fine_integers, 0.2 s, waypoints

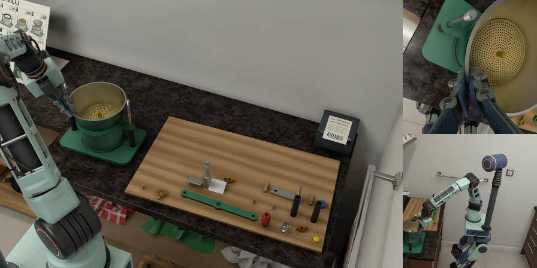R 455 295 992, 26 -23 -94, 69 -64 35, 3. Base. Camera -432 -477 2013, 66 25 -71, 38 -92 2
45491,29477,99202,25729,11249,2102,343,0,0,0

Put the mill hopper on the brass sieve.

45497,29479,99221,25728,11246,2101,2143,1,-8,-4
